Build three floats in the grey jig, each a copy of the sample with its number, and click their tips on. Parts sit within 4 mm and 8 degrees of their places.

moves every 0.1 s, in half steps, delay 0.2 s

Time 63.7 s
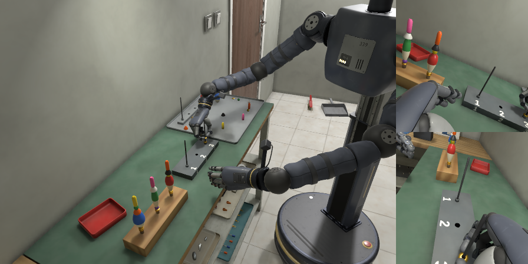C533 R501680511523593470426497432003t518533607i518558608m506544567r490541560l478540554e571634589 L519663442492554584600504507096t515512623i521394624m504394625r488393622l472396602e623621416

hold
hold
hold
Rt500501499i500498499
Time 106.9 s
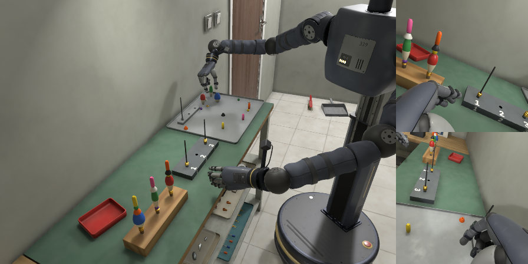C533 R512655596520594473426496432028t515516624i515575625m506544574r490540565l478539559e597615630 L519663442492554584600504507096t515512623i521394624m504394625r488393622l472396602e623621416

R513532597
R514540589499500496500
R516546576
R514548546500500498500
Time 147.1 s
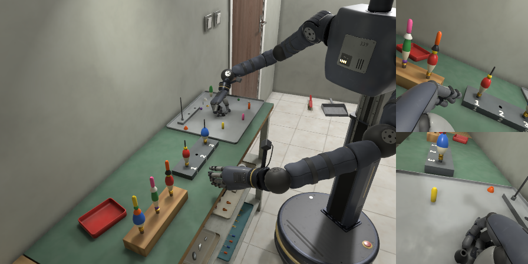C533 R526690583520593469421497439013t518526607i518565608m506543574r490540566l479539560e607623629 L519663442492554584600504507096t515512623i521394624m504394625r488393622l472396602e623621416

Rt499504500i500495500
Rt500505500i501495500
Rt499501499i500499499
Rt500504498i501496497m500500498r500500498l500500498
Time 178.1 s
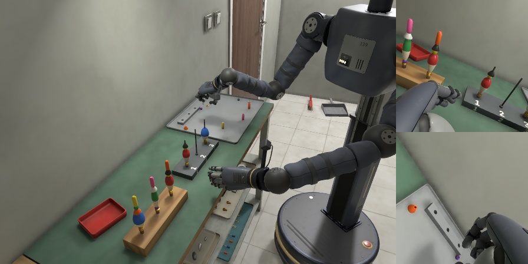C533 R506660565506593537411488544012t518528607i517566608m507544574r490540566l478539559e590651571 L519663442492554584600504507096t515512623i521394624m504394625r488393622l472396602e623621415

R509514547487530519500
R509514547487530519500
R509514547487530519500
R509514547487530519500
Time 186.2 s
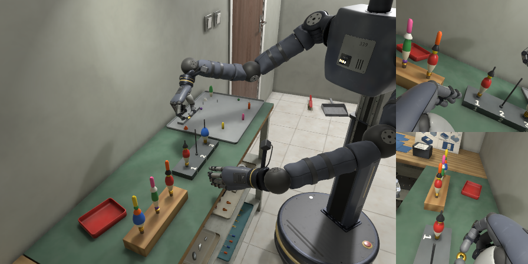C533 R485647501526593473435497424003t519533607i518558608m507544565r490542558l478541553e555622564 L519663442492554584600504507096t515512623i521394624m504394625r488393622l472396602e623621415

R516514487t500501498i501497498m500500501r500500501l501499501
Rm500499502l501499502
Rm500499502r500499502
Rt499501499m500500502
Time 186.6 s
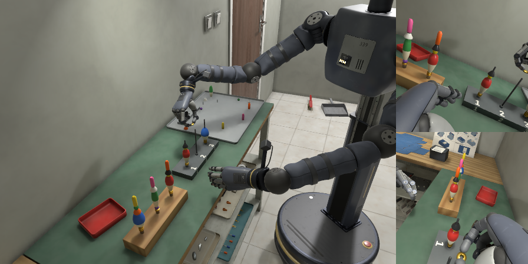C533 R488650495528593475440497420004t518533606i519558608m507544565r490542558l478541553e556624562 L519663442492554584600504507096t515512623i521394624m504394625r488393622l472396602e623621415

R500502500
R505502495
R509504492
R512506490
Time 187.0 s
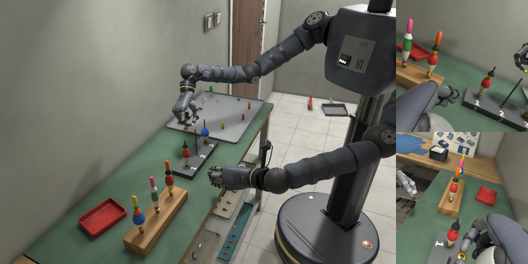C533 R488650495528593475439497421004t518533606i519558608m507544567r490541560l479540554e557624562 L519663442492554584600504507096t515512623i521394624m504394625r488393622l472396602e623621415

R512508490
R509510492
R503510495
R502510498
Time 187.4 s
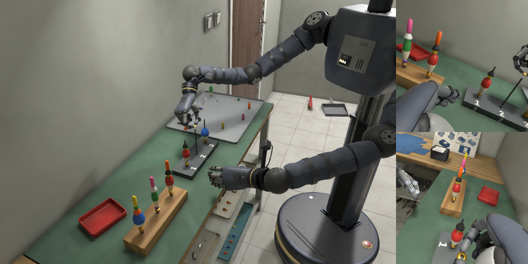C533 R490651493528593475439497421004t518533606i519558608m507544567r490541560l479540554e558626562 L519663442492554584600504507096t515512623i521394624m504394625r488393622l472396602e623621415

R500512500
R500514500
R500514500
R500520500
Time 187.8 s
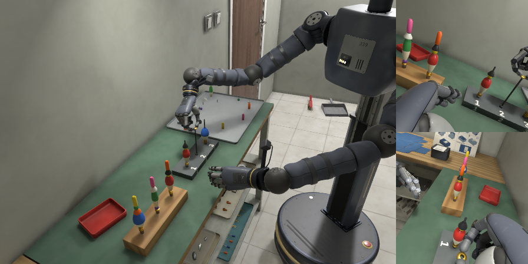C533 R491654493528593475439497421004t518533606i519558608m507544567r490541560l479540554e559627561 L519663442492554584600504507096t515512623i521394624m504394625r488393622l472396602e623621415

R500528500
R500540500
R500552502
R502562502
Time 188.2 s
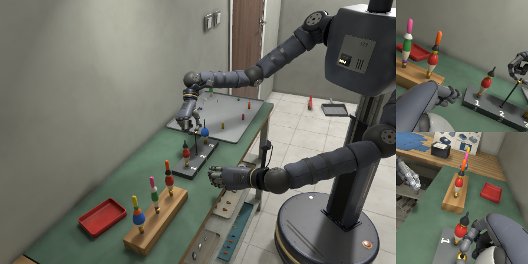C533 R491660493528593475439497420004t518532606i519558608m507544567r490541560l479540554e560628561 L519663442492554584600504507096t515512623i521394624m504394625r488393622l472396602e623621415

R500566500
R500566500
R500562500
R500550500t501501499l500500501
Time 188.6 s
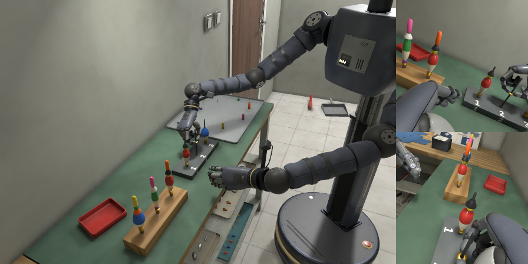C533 R491674493528592475440497420004t518532606i519558608m507544567r490541560l479540554e561630558 L519663442492554584600504507096t515512623i521394624m504394625r488393622l472396602e623621415

R500532500
R500514500
hold
hold
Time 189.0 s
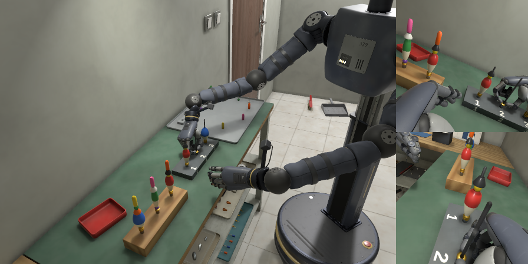C533 R491683493528592475439497421004t519532606i519558608m507544568r490541560l478540555e562630556 L519663442492554584600504507096t515512623i521394624m504394625r488393622l472396602e623621415

hold
Rt500501500i500498499
Ri500499500
Rt500499500i500501500
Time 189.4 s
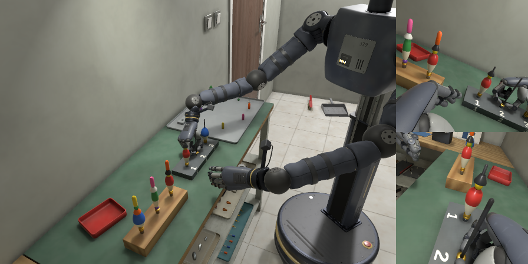C533 R491683493528593475439497421004t519532606i519558608m507544568r490541560l478540555e562630556 L519663442492554584600504507096t515512623i521394624m504394625r488393622l472396602e623621415

Rt500497500i500502500
Rt500496501i500504500
Rt499496500i499507500m500500503r500500502l500500502
Rm500499505r500500503
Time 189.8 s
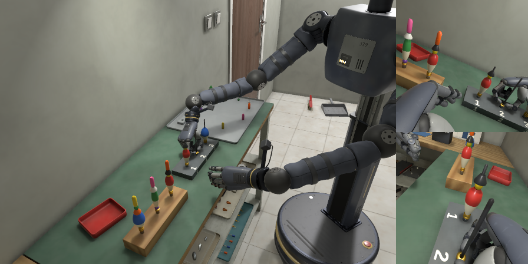C533 R491683493528593475439497421007t519530607i519560608m507544568r490541560l478540555e562630556 L519663442492554584600504507096t515512623i521394624m504394625r488393622l472396602e623621415

Rt499499499m500500505r499500503
R500498502l500500502
R495482505m499500502r500500502
R488462510
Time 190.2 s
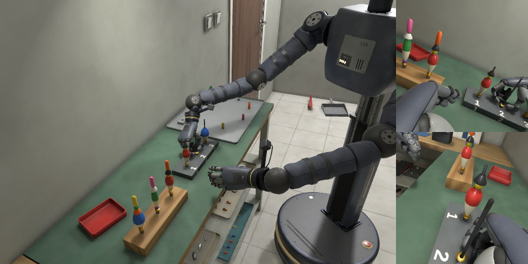C533 R491683493528593475439497421012t518527606i518566608m507544573r490541563l478540557e562630556 L519663442492554584600504507096t515512623i521394624m504394625r488393622l472396602e623621415

R484446515m500500501r500500502l501499501
R485438517500502500500r500499501
R490428522500508500500r500499501
R497418529500514500500l500499501
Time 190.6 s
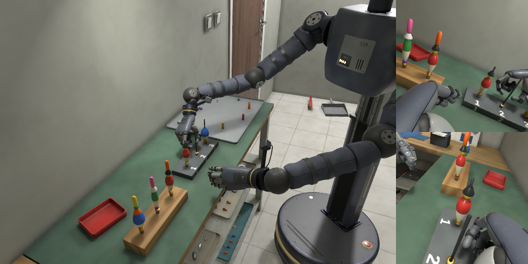C533 R487672496528593475439497421012t518527606i518566608m506544574r490541565l479540559e560628559 L519663442492554584600504507096t515512623i521394624m504394625r488393622l472396602e623621415

R504412536500520500500
R508410543500526500500
R509428551500530498500
R510452557500534498500
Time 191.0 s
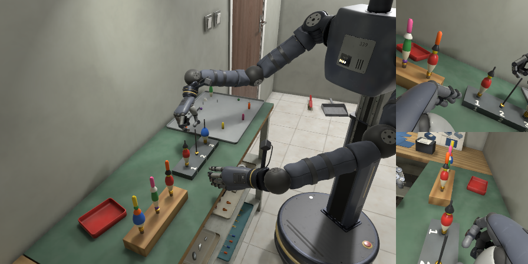C533 R487653504523593471427496431012t518527606i518566608m506544574r490540566l478539560e561630570 L519663442492554584600504507096t515512623i521394624m504394625r488393622l472396602e623621416

R511476561500536500500
R511492561500536500500
R511504561500536498500
R511512561500534500500
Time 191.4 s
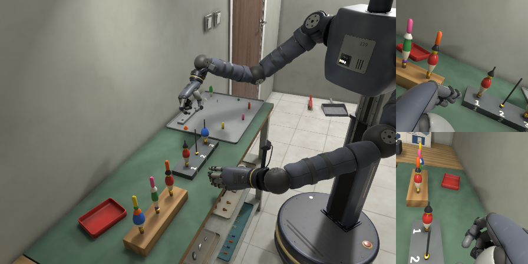C533 R489646517514593466411496454012t518527606i518566608m506544574r490540566l478539560e568634581 L519663442492554584600504507096t515512623i521394624m504394625r488393622l472396602e623621416

R511518561500534500500
R511520561500536500500
R511520561500536500500
R513522561500536500500
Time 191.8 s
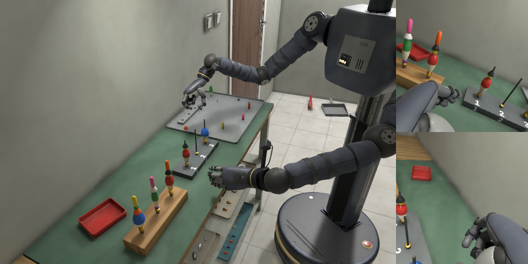C533 R491650531504593463402496480012t518527606i518566608m506544574r490540566l478539560e577639590 L519663442492554584600504507096t515512623i521394624m504394625r488393622l472396602e623621416

R513522559500536500500
R511522559502536498500
R511520559502536498500
R510520557500536500500
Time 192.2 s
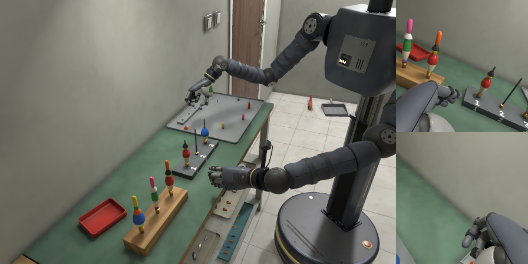C533 R494655544494593463400496508012t518527606i518566608m506544574r490540566l478539560e587644594 L519663442492554584600504507096t515512623i521394624m504394625r488393622l472396602e623621416

R512522557500536500500
R512520555502536500500
R510520553502536500500
R510520553500536500500
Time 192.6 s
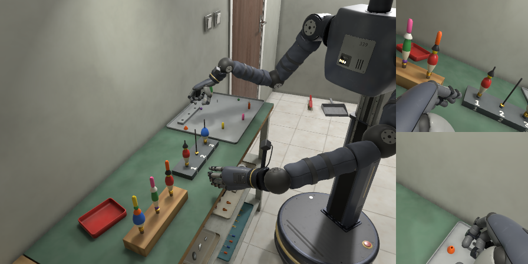C533 R496659557484593466407497535012t518527606i518566608m506544574r490540566l478539560e595647594 L519663442492554584600504507096t515512623i521394624m504394625r488393622l472396602e623621416

R509518551500536500500
R509518549502536500500
R510518545502536500500
R510516545500536500500
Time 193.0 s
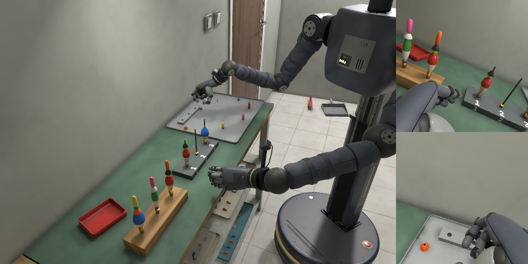C533 R497663569475593472420497560012t518527606i518566608m506544574r490540566l478539560e601651592 L519663442492554584600504507096t515512623i521394624m504394625r488393622l472396602e623621415

R508516545500536500500
R509518547502536500500
R509516547502536500500
R508516545500536500500
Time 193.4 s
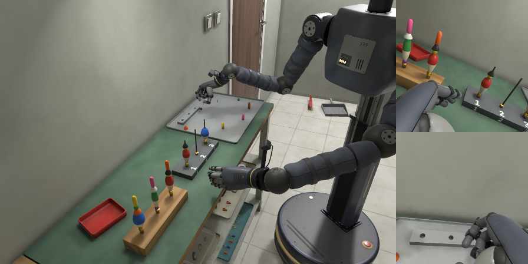C533 R499667580468593480440496580012t518527606i518566608m506544574r490540566l478539560e604653587 L519663442492554584600504507096t515512623i521394624m504394625r488393622l472396602e623621415

R508516545500536500500
R508518545500538500500
R506516546502538500500
R507518548502536500500e488500490
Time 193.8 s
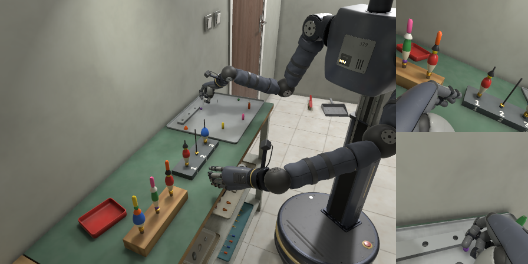C533 R501671591463592489465497593012t518527606i518566608m506544574r490540566l478539560e603654583 L519663442492554584600504507096t515512623i521394624m504394625r488393622l472396602e623621415

R504528546500534500500e488498492
R500536545500532500500e484498489
R493540530500522500500
R488538514500510500500
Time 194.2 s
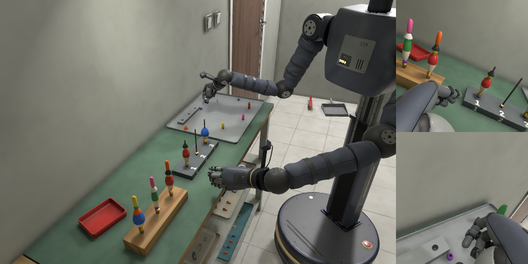C533 R502677601462593499490497599012t518527606i518566608m506544574r490540566l478539560e601654580 L519663442492554584600504507096t515512623i521394624m504394625r488393622l472396602e623621415

R493522505502504500500
R498506500
R500500498500500500500
hold
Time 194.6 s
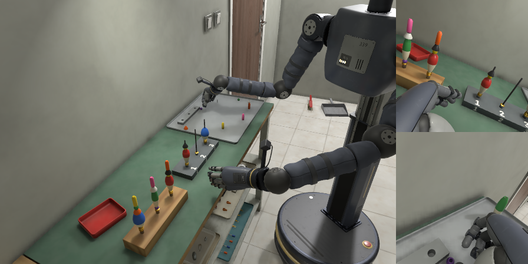C533 R500682603462593502495496600012t518527606i518566608m506544574r490540566l478539560e599654579 L519663442492554584600504507096t515512623i521394624m504394625r488393622l472396602e623621415

hold
R494510501
R490522502
R488528500
R488530500
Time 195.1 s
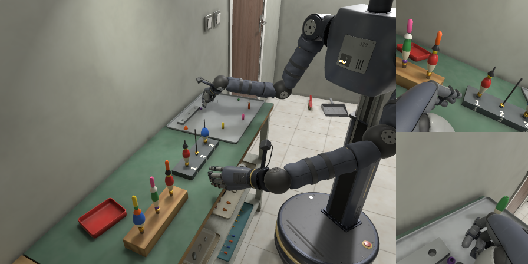C533 R499684603463593502495496600012t518527606i518566608m506544574r490540566l478539560e598654578 L519663442492554584600504507096t515512623i521394624m504394625r488393622l472396602e623621415

R492526501
R496518501
R498508500
hold
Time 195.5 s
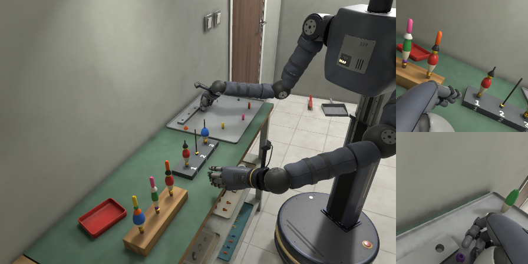C533 R497690604463593502495496600012t518527606i518566608m506544574r490540566l478539560e597654578 L519663442492554584600504507096t515512623i521394624m504394625r488393622l472396602e623621415

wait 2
Rt499500501
Rt500504501i500495500
Rt500505501
Rt500505500i500495500
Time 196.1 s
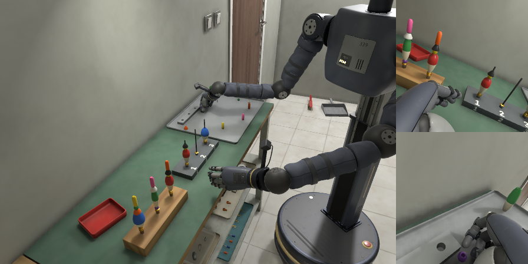C533 R497690603462593502495496600012t517528606i518566608m506544574r490540566l478539560e597654578 L519663442492554584600504507096t515512623i521394624m504394625r488393622l472396602e623621415

Ri501495500
Ri501495500
Rt499502500i500497500
Rt500499499i500498498
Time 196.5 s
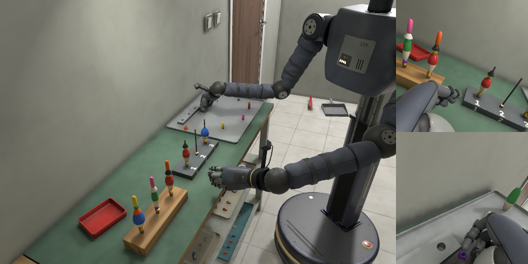C533 R497690603462593502495496600004t518532607i518560609m506544574r490540566l478539560e597654578 L519663442492554584600504507096t515512623i521394624m504394625r488393622l472396602e623621415

Rt500502498i501496497m500500498r500500498l501501498
R500500498m500500497r500500497
R500492500t500502500i500497500m500500497r500500497l501500497
R500482500m500500497r500500497l500500497
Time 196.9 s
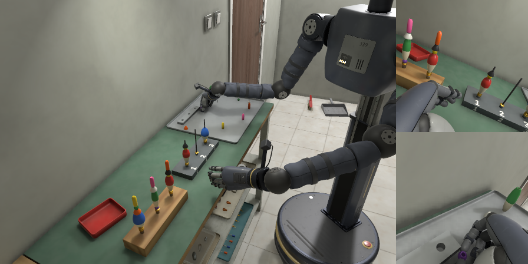C533 R497691604463593502496496600003t518533606i519558607m507544573r490540565l479539559e597654577 L519663442492554584600504507096t515512623i521394624m504394625r488393622l472396602e623621415

R500470500i500497499m500500497r500500497
R499464496500498500500m500500497r500501498l500501498
R496464478500486500500
R495466460500472500500e511500514
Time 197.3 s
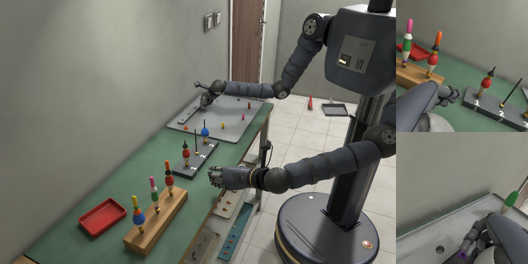C533 R497686603462593502495496600003t518533606i518558608m507544569r490540561l479539555e597653578 L519663442492554584600504507096t515512623i521394624m504394625r488393622l472396602e623621415

R493472450500466500500e513500518
R492478447500464500500e513502516
R492480447500462500500
R494480446500462500500
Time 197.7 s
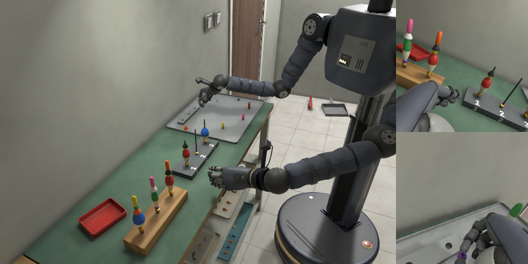C533 R495679594463593494475496597003t518533607i518558608m507544568r490541560l479540555e599654581 L519663442492554584600504507096t515512623i521394624m504394625r488393622l472396602e623621415

R493480448498462500500
R493480448498462500500
R493480448500462500500
R493482448500462500500
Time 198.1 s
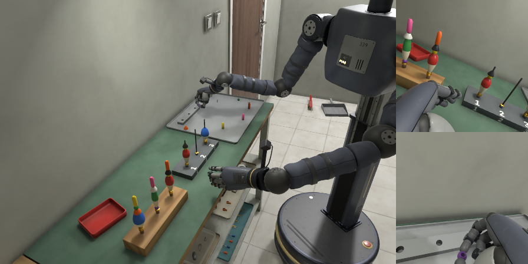C533 R494675582466593483448496585003t518533607i518558608m507544568r490541560l479540555e600653584 L519663442492554584600504507096t515512623i521394624m504394625r488393622l472396602e623621415

R491480449498462500500
R493480448500462500500
R493478448500464500500e484486521
R492480447498464500500
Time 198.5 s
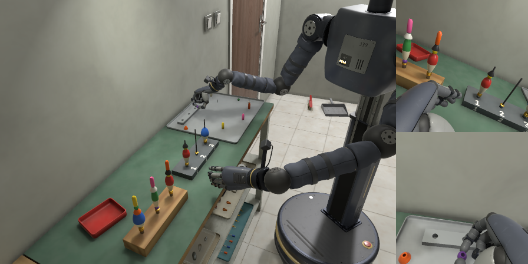C533 R492670570473593475425496566003t518533607i518558608m507544568r490541560l479540555e598651587 L519663442492554584600504507096t515512623i521394624m504394625r488393622l472396602e623621415

R490478445498462500500
R490478445500462500500
R490478445500462500500
R490478445498462500500t500502498m500500499r500501499
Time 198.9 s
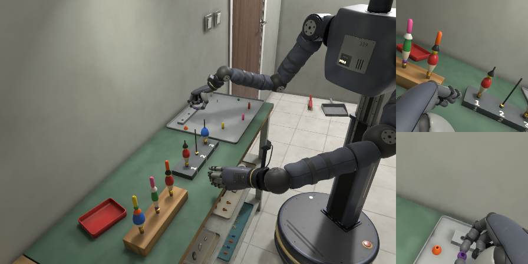C533 R491666557481593468409496542003t518533607i518558608m507544568r490541560l479540555e593648591 L519663442492554584600504507096t515512623i521394624m504394625r488393622l472396602e623621415

R492480445498464500500t500504498i501495498m500500498l500500499
R492480445500464500500r500501498l500501498
R490478445500462500500t500503499
R490478445500462500500
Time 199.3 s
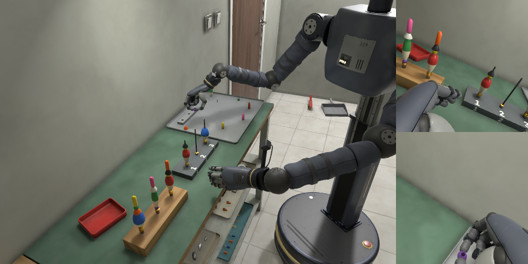C533 R489661545491593464401496515002t518534606i518557608m507544566r490542559l479540554e586644591 L519663442492554584600504507096t515512623i521394624m504394625r488393622l472396602e623621415

R490480447498462500500m500501499
R492480447498462500500
R492478447500464500500
R490478447500464500500r499500499
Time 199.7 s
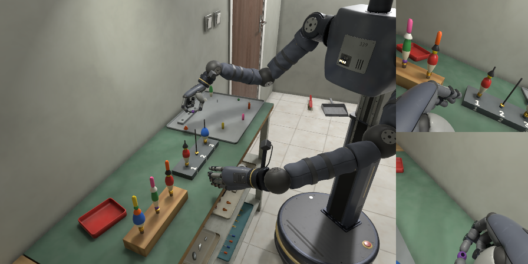C533 R487657532502593463401496485002t518533606i518557608m507544565r490542558l478541553e577639588 L519663442492554584600504507096t515512623i521394624m504394625r488393622l472396602e623621415

R490480445500462500500
R492480445500462500500r499500500
R492480445498464500500t499502499i500497499m500499501r500500501l500499501
R492480445498464500500m500499502r500500502
